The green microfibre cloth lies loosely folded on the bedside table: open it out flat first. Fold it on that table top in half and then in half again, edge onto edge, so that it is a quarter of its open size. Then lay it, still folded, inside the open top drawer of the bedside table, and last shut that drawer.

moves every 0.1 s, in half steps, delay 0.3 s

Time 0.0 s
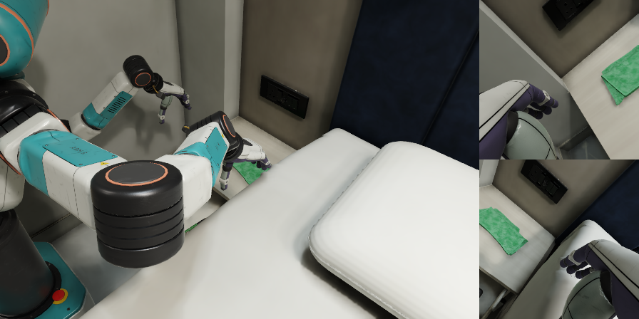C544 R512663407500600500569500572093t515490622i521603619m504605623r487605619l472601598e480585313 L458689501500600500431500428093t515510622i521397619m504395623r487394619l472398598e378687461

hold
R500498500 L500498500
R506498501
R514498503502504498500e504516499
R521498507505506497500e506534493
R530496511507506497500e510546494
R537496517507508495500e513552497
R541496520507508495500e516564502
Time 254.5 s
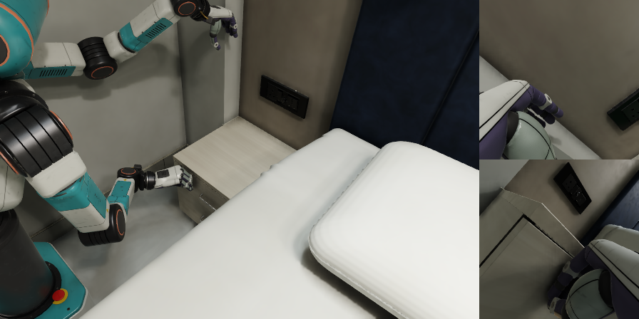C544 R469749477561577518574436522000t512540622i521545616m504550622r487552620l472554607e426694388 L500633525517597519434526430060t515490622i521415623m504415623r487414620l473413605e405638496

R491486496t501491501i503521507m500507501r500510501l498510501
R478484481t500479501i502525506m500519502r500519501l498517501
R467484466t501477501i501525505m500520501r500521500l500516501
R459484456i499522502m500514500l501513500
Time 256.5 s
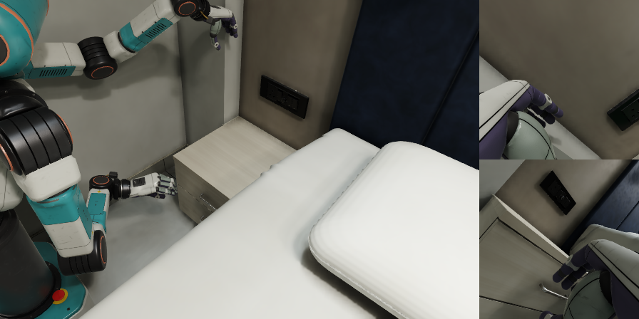C544 R452742461561577518574436522040t515520622i521575623m504575623r487576620l472577607e419696369 L500633526517597519434526430060t515490622i521415623m504415623r487414620l473413605e405637496

hold
hold
hold
hold
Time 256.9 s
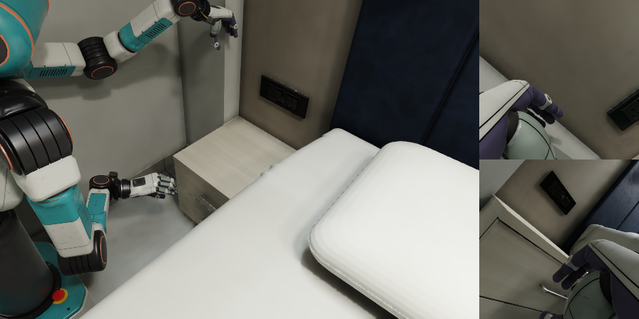C544 R452742461561577518574436522040t515520622i521575623m504575623r487576620l472577607e419696369 L500633526517597519434526430060t515490622i521415623m504415623r487414620l473413605e405637496

done
